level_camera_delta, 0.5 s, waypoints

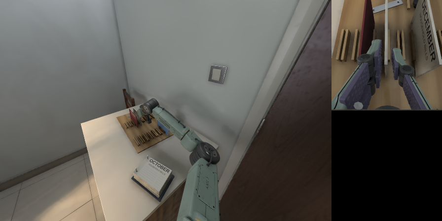R -191 449 698, -45 65 61, 81 0 59, 14. Base. Camera 553, 0 50 86, 100 0 0

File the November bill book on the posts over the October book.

R500500500500500500486
